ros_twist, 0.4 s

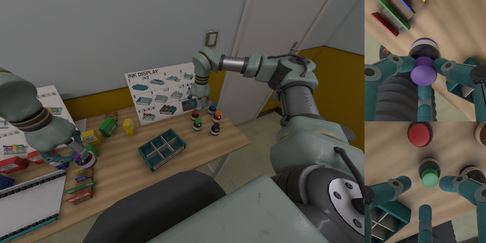R 507 -312 987, 0 0 -100, -89 -46 0, 40, tips 0 -28 147, 24 14 146, -24 14 147. L 413 196 1047, 0 0 -100, 98 -22 0, 25, tips 0 20 146, 19 -11 146, -17 -11 146. Base. Head -25 47. Camera 98 -31 1408, 62 -29 -73, -42 -91 0

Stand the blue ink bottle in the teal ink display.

right_twist: {linear: {x: 0.104, y: -0.272, z: -0.018}, angular: {x: 0.01, y: 0.00, z: 0.07}}
right_gripper: {position: 0.040}
right_thumb: {thumb_x: 0.000, thumb_y: 0.000, thumb_z: 0.000}
right_index: {index_x: 0.000, index_y: 0.000, index_z: 0.000}
right_middle: {middle_x: 0.000, middle_y: 0.000, middle_z: 0.000}
left_twist: {linear: {x: 0.050, y: -0.284, z: -0.012}, angular: {x: 0.02, y: -0.01, z: 0.20}}
left_gripper: {position: 0.011}
left_thumb: {thumb_x: 0.000, thumb_y: 0.000, thumb_z: 0.000}
left_index: {index_x: 0.000, index_y: 0.000, index_z: 0.000}
left_middle: {middle_x: 0.000, middle_y: 0.000, middle_z: 0.000}
cmd_vel: {linear: {x: 0.000, y: 0.000}, angular: {z: 0.000}}
head: {pan: 0.00, tilt: 0.00}
